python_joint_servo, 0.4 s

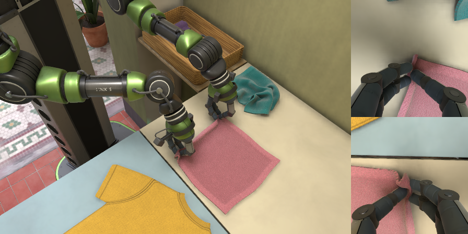R joints -34 -3 93 -32 -63 -126, 451 -33 32, 2 -1 -100, -98 21 -2, 0, tips 0 -12 146, 12 7 147, -12 3 147. L joints -12 -6 96 -8 -50 -167, 485 151 31, 1 0 -100, 100 -3 1, 0, tips 0 10 145, 12 -4 147, -12 -4 147. Torso joints 746. Base. Camera 683 -412 776, -33 51 -79, 84 54 0
right.servo_j([-0.599, -0.052, 1.619, -0.563, -1.099, -2.194])
right.gripper.move(0.000)
right.move_thumb(0.000, -0.012, 0.146)
right.move_index(0.012, 0.007, 0.147)
right.move_middle(-0.012, 0.003, 0.147)
left.servo_j([-0.202, -0.110, 1.677, -0.148, -0.871, -2.913])
left.gripper.move(0.000)
left.move_thumb(0.000, 0.010, 0.145)
left.move_index(0.012, -0.004, 0.147)
left.move_middle(-0.012, -0.004, 0.147)
torso.move(0.746)
base.move(0.000, 0.000, 0.000)

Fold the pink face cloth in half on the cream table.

right.servo_j([-0.783, -0.182, 1.794, -0.581, -1.197, -2.129])
right.move_thumb(0.000, 0.003, 0.139)
right.move_index(0.012, -0.006, 0.142)
right.move_middle(-0.012, -0.007, 0.142)
left.servo_j([-0.178, -0.354, 1.931, -0.154, -0.893, -2.907])
left.move_thumb(0.000, -0.003, 0.140)
left.move_index(0.012, 0.005, 0.142)
left.move_middle(-0.012, 0.008, 0.142)
